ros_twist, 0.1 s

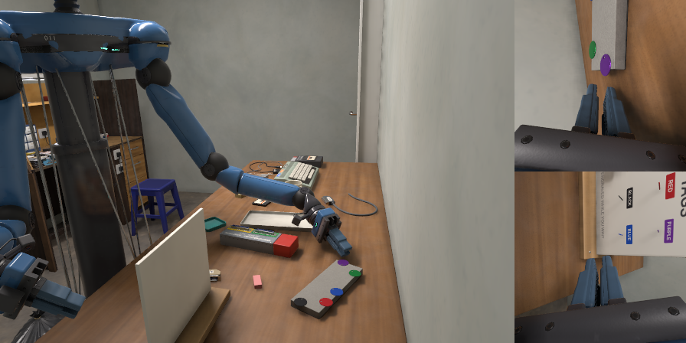R 580 -220 139, 41 71 -58, 38 44 81, 9. L 688 440 34, 89 -22 -40, -39 10 -91, 12. Camera 1209 -304 521, -74 62 -27, 65 76 -5

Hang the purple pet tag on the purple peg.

right_twist: {linear: {x: 0.000, y: 0.000, z: 0.000}, angular: {x: 0.00, y: 0.00, z: 0.00}}
right_gripper: {position: 0.009}
left_twist: {linear: {x: 0.018, y: -0.026, z: -0.025}, angular: {x: 0.00, y: 0.00, z: 0.00}}
left_gripper: {position: 0.012}
